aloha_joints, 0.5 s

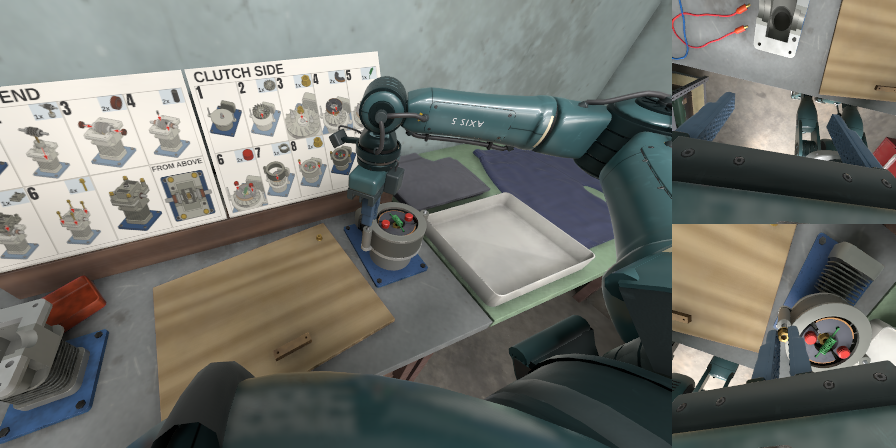R joints 91 55 -88 111 -88 92 -162, 427 -230 964, 0 0 -100, 62 -78 0, 11. L joints 129 78 -93 123 -62 114 -129, 299 330 1127, 0 0 -100, 0 -100 0, 110. Torso joints 378. Base. Camera 105 -31 1309, 66 -27 -70, -37 -93 0
[2.250, 1.367, -1.622, 2.153, -1.090, 1.991, -2.252, 1.00, 1.596, 0.953, -1.541, 1.940, -1.536, 1.610, -2.826, 0.10, 0.378, 0.000, 0.000, 0.000]

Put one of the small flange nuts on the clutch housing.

[2.250, 1.366, -1.622, 2.153, -1.090, 1.991, -2.251, 1.00, 1.581, 0.955, -1.547, 1.939, -1.550, 1.594, -2.859, 0.00, 0.378, 0.000, 0.000, 0.000]
